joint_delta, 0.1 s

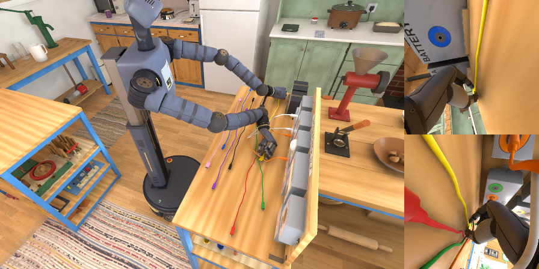R joints 64 6 -89 47 20 -110 57, 593 -239 871, -46 -68 -57, 83 -56 1, 7, tips 14 31 124, 15 64 126, 6 43 74, -10 40 66, -21 39 59. L joints 75 13 -117 43 24 -51 43, 770 282 871, 25 78 -57, -95 30 -1, 4, tips 15 -33 124, 15 -61 126, 6 -45 63, -10 -43 57, -22 -41 51. Torso joints 745. Base. Camera 401 -912 1691, -11 71 -70, 99 8 -7

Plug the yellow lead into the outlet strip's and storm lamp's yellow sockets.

R499501501500501502501493t501504500i501493499m500500500r500500500l501500500 L499499500497501502499496t501491498i501509497m500500500r500500499l500500500 B500500500
